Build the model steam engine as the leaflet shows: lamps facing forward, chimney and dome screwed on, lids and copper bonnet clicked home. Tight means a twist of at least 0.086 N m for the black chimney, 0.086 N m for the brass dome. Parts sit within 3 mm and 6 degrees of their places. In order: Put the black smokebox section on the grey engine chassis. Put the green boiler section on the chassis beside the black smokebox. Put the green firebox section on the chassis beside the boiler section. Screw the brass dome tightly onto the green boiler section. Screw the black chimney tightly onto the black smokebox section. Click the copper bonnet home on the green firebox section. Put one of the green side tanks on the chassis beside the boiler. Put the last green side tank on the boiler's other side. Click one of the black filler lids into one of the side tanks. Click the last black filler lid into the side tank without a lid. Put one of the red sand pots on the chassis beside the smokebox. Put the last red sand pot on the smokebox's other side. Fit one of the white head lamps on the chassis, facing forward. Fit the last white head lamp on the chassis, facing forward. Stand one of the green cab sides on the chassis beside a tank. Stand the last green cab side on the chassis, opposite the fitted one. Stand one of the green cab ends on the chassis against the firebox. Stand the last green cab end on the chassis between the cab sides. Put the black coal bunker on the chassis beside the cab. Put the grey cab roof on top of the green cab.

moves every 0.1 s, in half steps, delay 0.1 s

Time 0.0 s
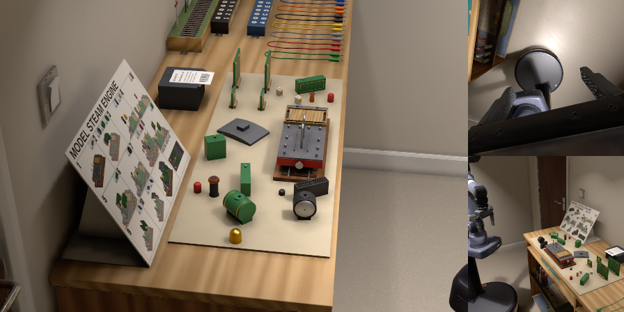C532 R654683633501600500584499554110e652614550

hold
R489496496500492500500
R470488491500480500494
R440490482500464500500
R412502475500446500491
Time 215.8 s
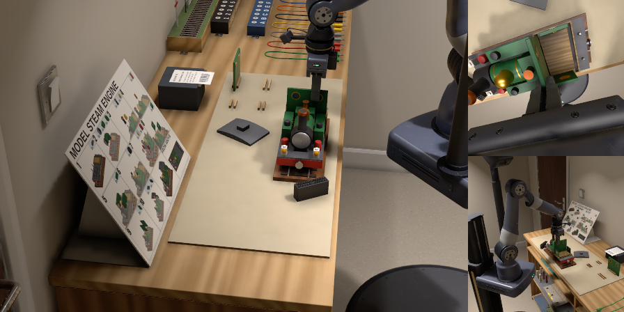C532 R548727680499600501515499599005e616618681

R502500502500500502500
R502500500
hold
hold
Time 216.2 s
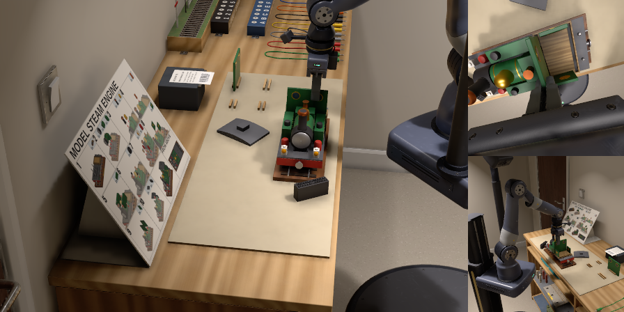C532 R548727680498600501515499599005e617618681

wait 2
R502500502
R501502504500500502500
R501504504
R501508504
R500510502
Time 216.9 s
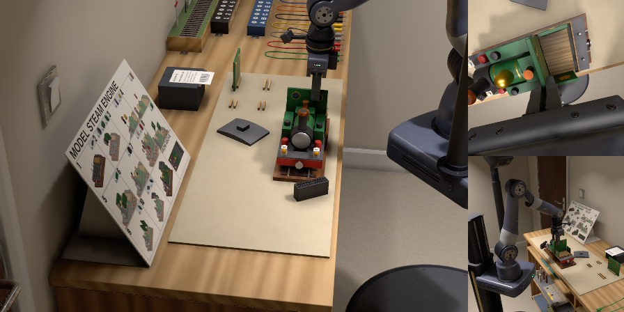C532 R548727680498600501515500599005e617618681

hold
hold
R501508504
R501504504
hold
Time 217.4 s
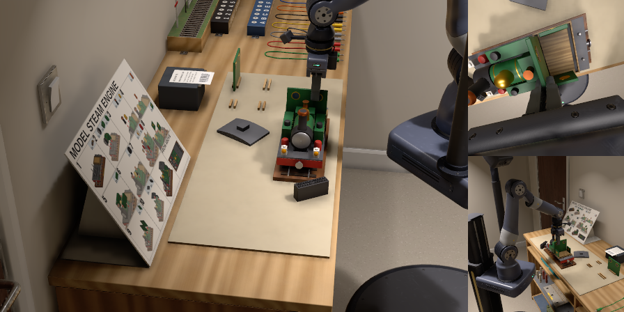C532 R548727680499600501515500599005e616618681

R500506502
R500510502
R500512502
R500516502
hold
R500500502500500500500
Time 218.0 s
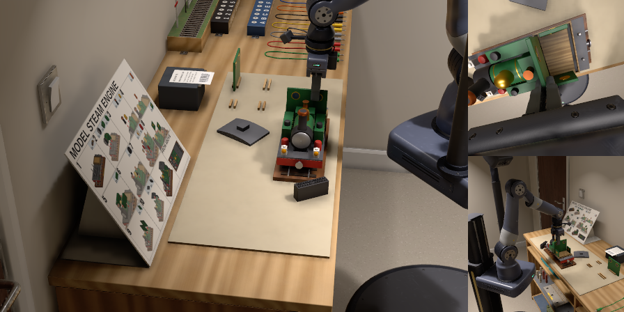C532 R548727680499600501515499599005e616618681

hold
hold
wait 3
R502496502500500502500
R502490502
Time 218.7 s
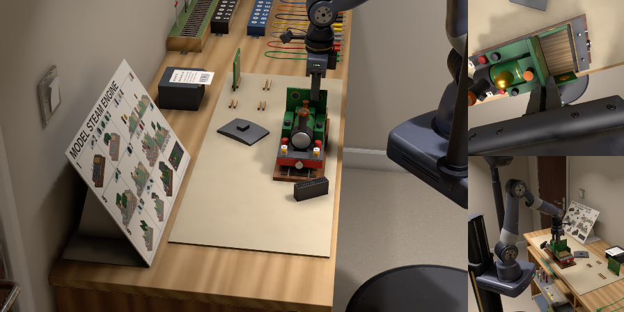C532 R548727680499600501515499599005e616618681

R502488502
R502488502
hold
hold
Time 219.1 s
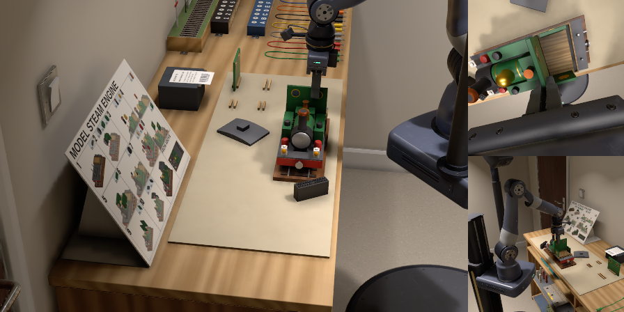C532 R548725680498600501515499599005e618618681

hold
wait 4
R500502502500500502500
R500506500501498506500
R500508500501498506500
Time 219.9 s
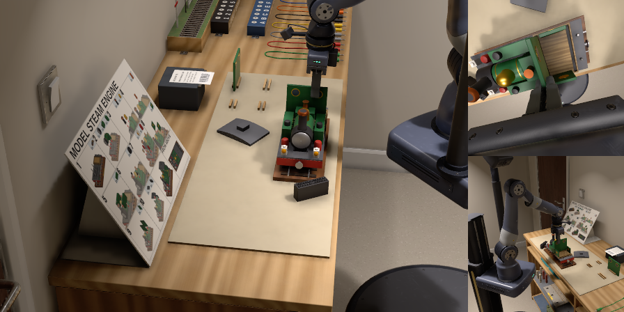C532 R548725680497600501515499599005e618618681

R500508500
R500506502
R505502503
R507502505
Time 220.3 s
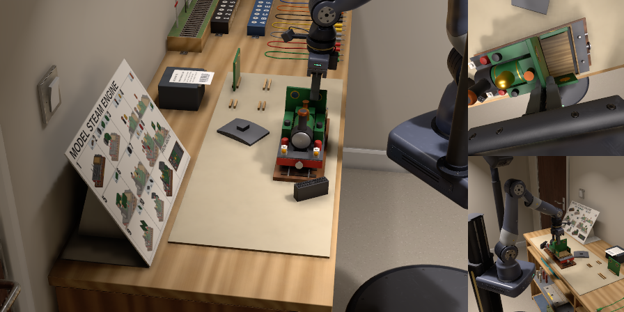C532 R547726680495600501514499599005e618617681

R507502505
R505500503
R504500501
R504502499502500498500
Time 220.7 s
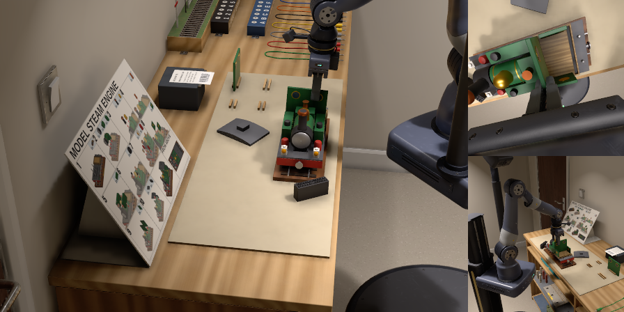C532 R548727681495600501514500599005e618617681

R502504498501500496500
R500506498499500494500
R500508500
R500506500
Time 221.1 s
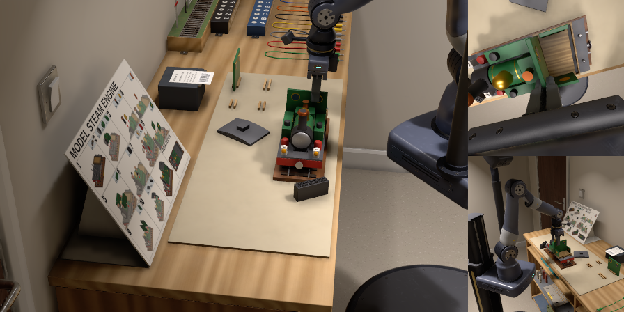C532 R548728680498600501514499599005e616618681

hold
hold
R502502500500500500510
R502502500500500500508
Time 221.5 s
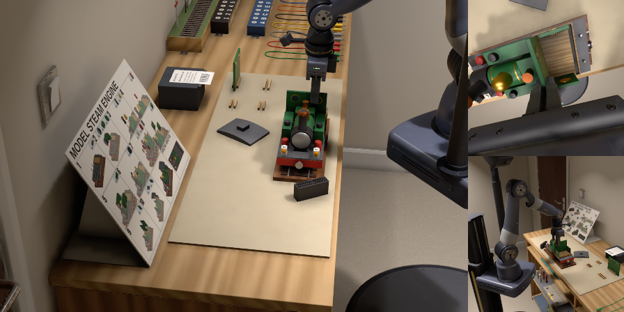C532 R547729680498600501514499599005e615618681

hold
R500498502
R500486502
R502464502
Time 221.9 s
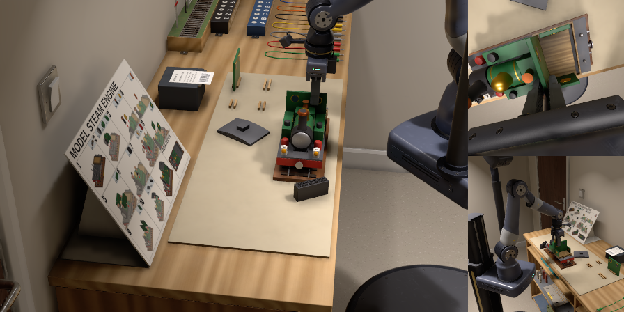C532 R547729680498600502514499599013e615618680

R501448506498502500500
R495442515498508500500
R478448538500520500500
R460460570500538500500
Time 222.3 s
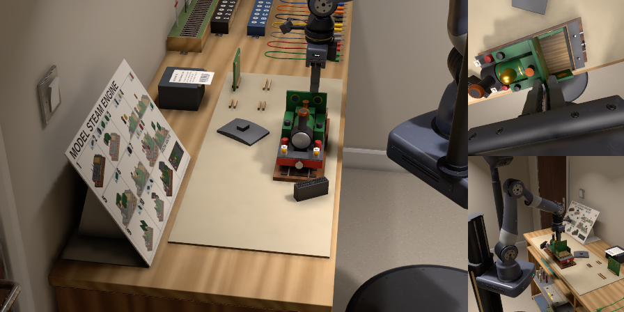C532 R547719682498600501517500599013e620617681

R444474597500552500503
R440488608500556498500
R437500611500558498504
R437508613500560500500
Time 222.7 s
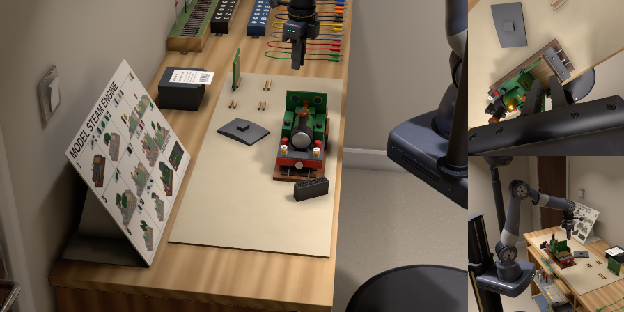C532 R536713700499600501549500587016e612620686

R439512611502560500500
R437516611502560500500
R438522609500558502500
R440526606500558502500
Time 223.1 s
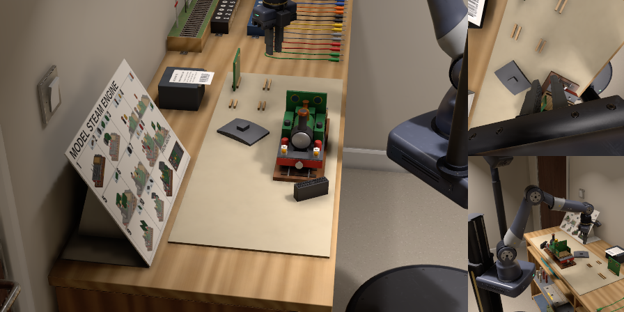C532 R520716727501600501586499552018e593632701

R440530606500558500503
R440536606500558500500
R444542597502552502500
R449550590502548502500
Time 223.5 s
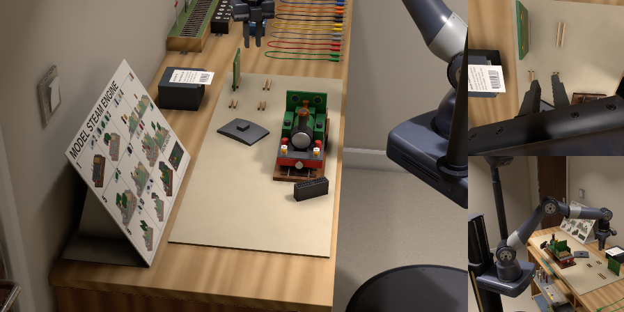C532 R507723751501600500599499510021e578650715

R463550566500536502500
R479546540500522500500
R489530516500510500500
R497512505502504502500
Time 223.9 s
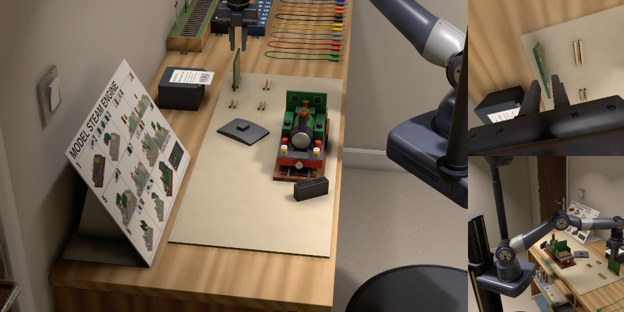C532 R500733763501600500599499488021e572664721

hold
hold
hold
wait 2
R504496497
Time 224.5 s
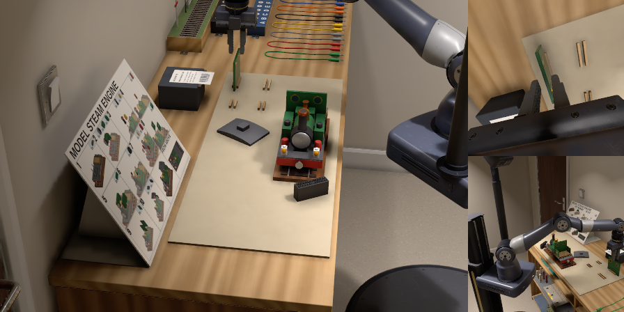C532 R499735764501600501599499486021e572665721

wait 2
R502498500
hold
R502500500
R502512500
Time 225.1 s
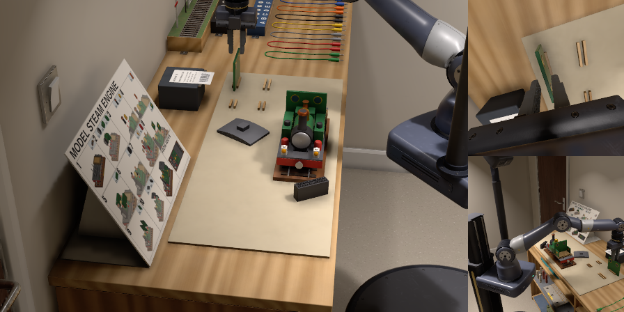C532 R499734764501600501599499486021e572665721

R502524500
R504530499
R504530499
R502520500
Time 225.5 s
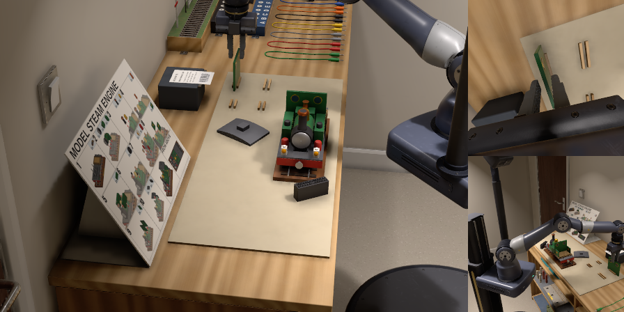C532 R499740764501600501599499486021e571667722

R502510500498500500479
hold
hold
hold
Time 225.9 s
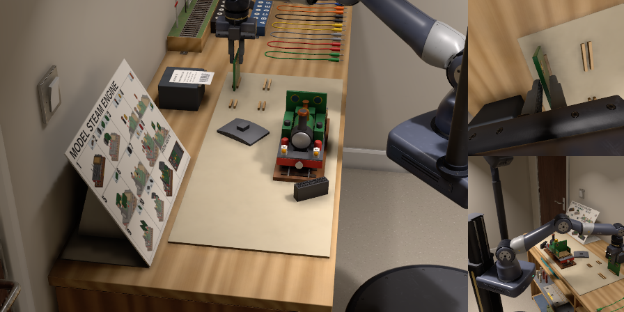C532 R499742764501600500599499486010e571668722

R502498500
hold
R502494500
R502476500
R504454497
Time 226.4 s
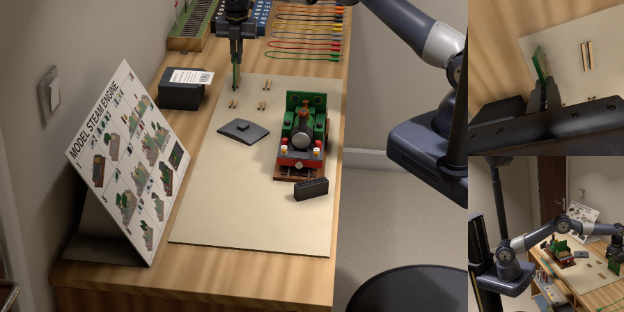C532 R499742764501600500599499486005e571667722

R512442488500494502500
R522440474500482500500
R539442446500464500500
R555450421500448500500
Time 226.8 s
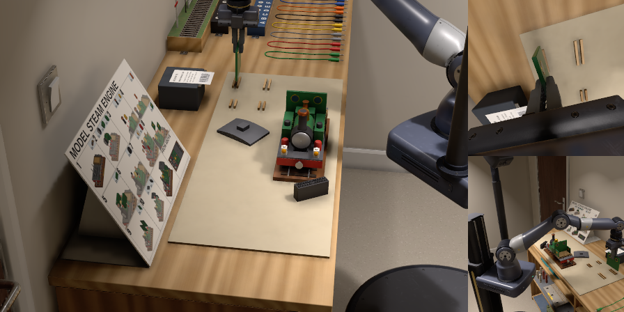C532 R502730760500600500600500496005e576655717

R567458407500438500500
R570468404500434500500
R568478404500436500500
R570482402500436498500
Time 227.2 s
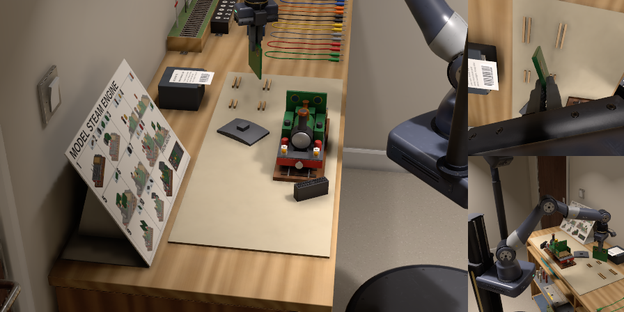C532 R514723742500600501593500536005e587638707

R570486404500434498500
R570488404500434498500
R570494402498434498500
R568498402498434500500
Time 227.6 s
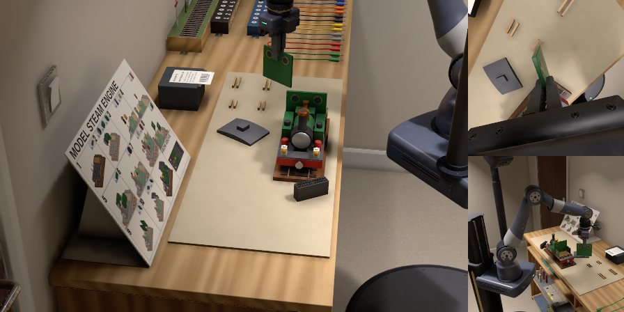C532 R530720718500600501560499580005e604624693

R563506411500440500500
R557512423500448500500
R541520444498462498500
R527522467498476498500
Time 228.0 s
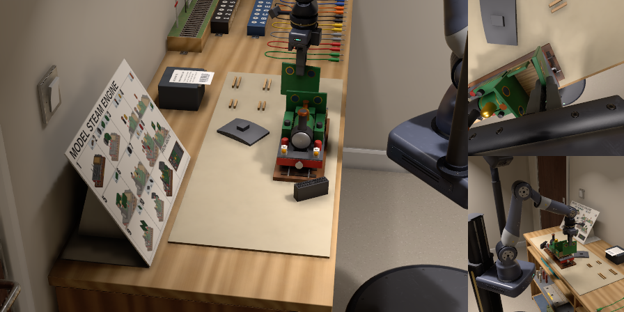C532 R542722701500600501525499597005e613619687

R510514488500490500500
hold
R502498500
hold
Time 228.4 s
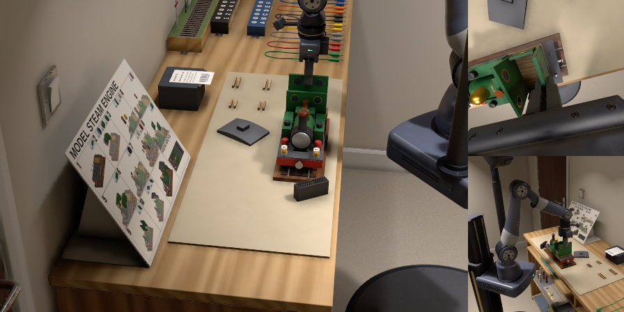C532 R545725697500600501514499599005e614619686

hold
hold
R500498502
hold
hold
R502500502
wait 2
R502498500500500502500
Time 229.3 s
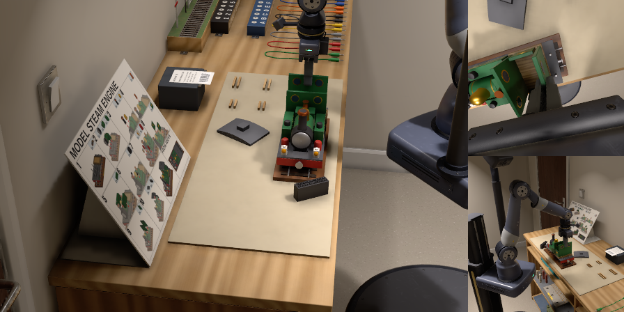C532 R545725697500600501514499599005e614619686

R502500500501500506500
R504504501
R504506501
R502504500
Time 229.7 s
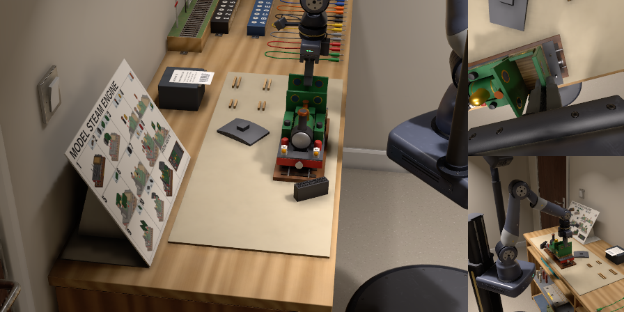C532 R545726697498600502514499599005e614619686

R502500498
R504500497498500502500
R506500497
hold
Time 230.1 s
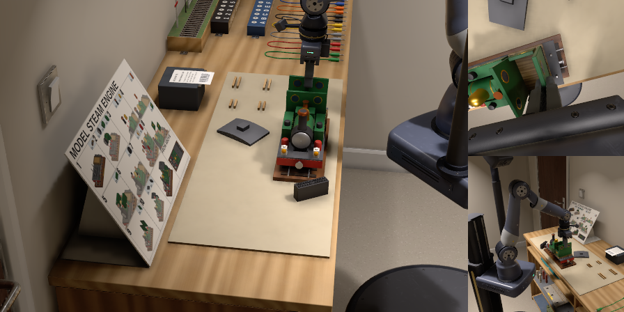C532 R545726697497600501514499599005e615619685

R506500499
R504502501500500498500
R502506500499500494500
R498508500
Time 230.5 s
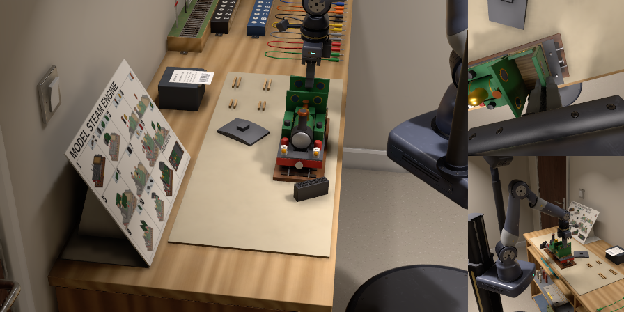C532 R545727697498600501514499599005e614619686

R500508500497500496500
R500506500
hold
hold
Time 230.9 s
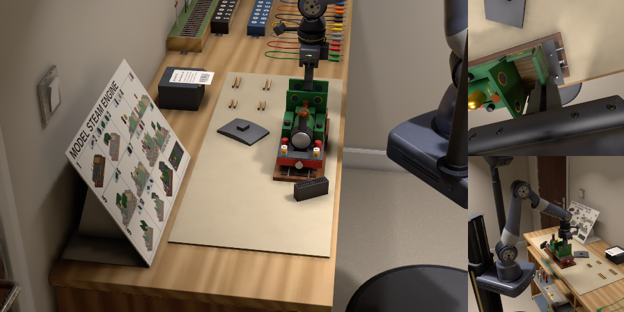C532 R545728697500600501514499599005e612620686

hold
R502500500500500500510
R502500500500500500508
hold
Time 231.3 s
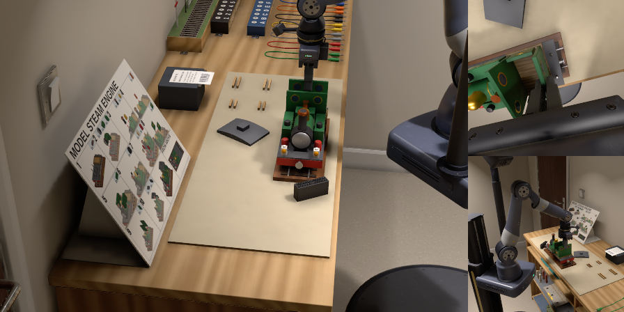C532 R545729697501600501514499599010e611620686

hold
R502486502
R502466502
R502446500500498502500
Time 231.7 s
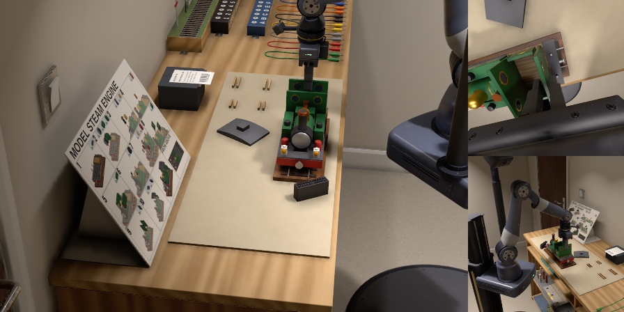C532 R545725697501600501514499599013e613619686

R502434498500496500500
R501434482500484500504
R500446457500466500500
R501460437500448500519
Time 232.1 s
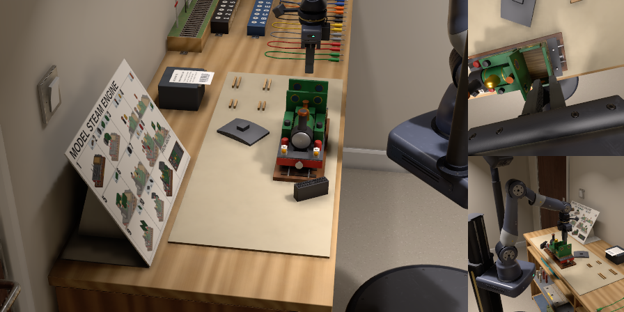C532 R545713694500600501505499600017e619617684

R501476427498438500500
R502488420498434500520
R501496416500434500500
R500504419500434500519
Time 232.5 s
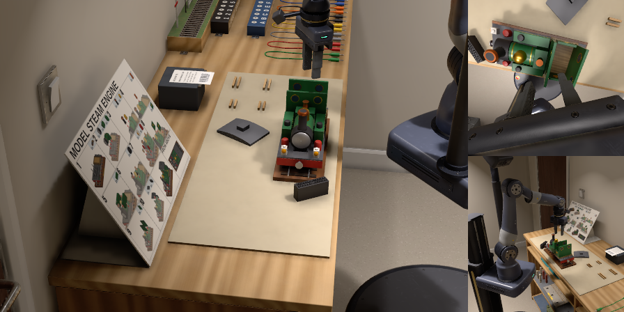C532 R544709677500600501459499591045e622617681

R500510419498432500500
R500514421498434500519
R500518421500434500500
R500524419500434500517
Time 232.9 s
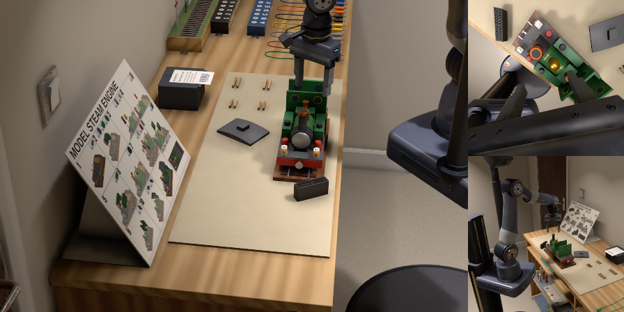C532 R544711659500600501420499560073e619617676

R500530419498432500500
R500538419498432500500
R500546421500434500500
R500560421500434500500
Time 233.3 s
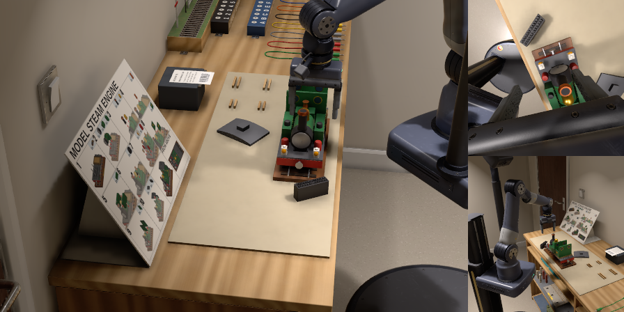C532 R543719641500600501401500512086e613620669

R500572423498438500500
R500584435498446500500
R500592453498460500500
R501584471498474500500
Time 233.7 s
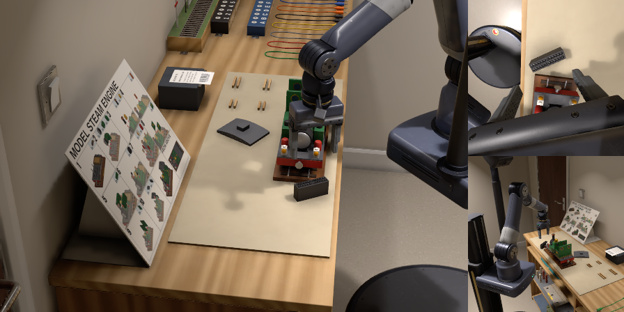C532 R542736625500600502405501468086e603626659

R502562487498488500500
R502536498
R500514500500500502500
hold
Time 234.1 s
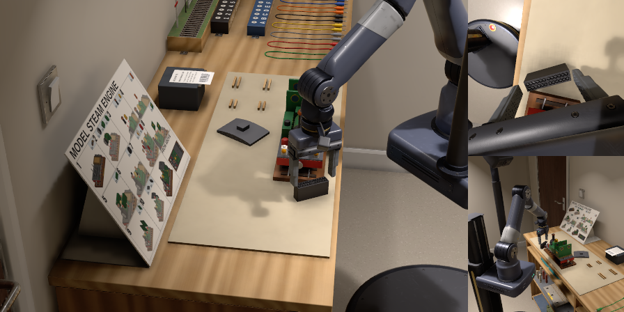C532 R543748622500600501408501460086e596632653

hold
hold
hold
R500518502
R500534502
